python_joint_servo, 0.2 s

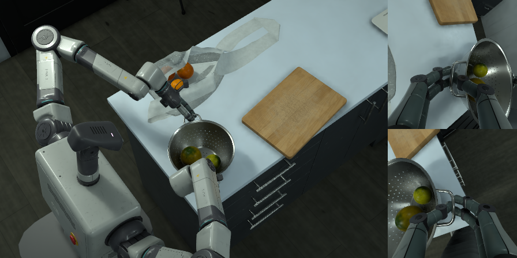R joints -3 135 34 140 -83 52 13, 426 -167 117, 49 6 -87, -35 -90 -26, 0, tips 0 -5 142, 12 9 145, -12 4 144. L joints -45 116 63 137 94 -41 150, 532 99 118, 31 -59 -75, -32 -81 50, 0, tips 0 4 142, 12 -7 145, -12 -5 144. Torso joints 178. Camera -11 -750 1722, 28 43 -86, 80 -59 -4
right.servo_j([-0.058, 2.349, 0.598, 2.441, -1.452, 0.904, 0.222])
right.gripper.move(0.000)
right.move_thumb(0.000, -0.005, 0.142)
right.move_index(0.012, 0.009, 0.145)
right.move_middle(-0.012, 0.004, 0.144)
left.servo_j([-0.791, 2.030, 1.100, 2.399, 1.636, -0.711, 2.620])
left.gripper.move(0.000)
left.move_thumb(0.000, 0.004, 0.142)
left.move_index(0.012, -0.007, 0.145)
left.move_middle(-0.012, -0.005, 0.144)
torso.move(0.178)

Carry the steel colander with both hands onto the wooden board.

right.servo_j([-0.046, 2.339, 0.601, 2.438, -1.437, 0.915, 0.204])
right.move_thumb(0.000, 0.002, 0.139)
right.move_index(0.012, 0.000, 0.142)
right.move_middle(-0.012, 0.001, 0.143)
left.servo_j([-0.781, 2.029, 1.107, 2.397, 1.653, -0.719, 2.614])
left.move_thumb(0.000, 0.006, 0.143)
left.move_index(0.012, -0.005, 0.144)
left.move_middle(-0.012, -0.004, 0.145)
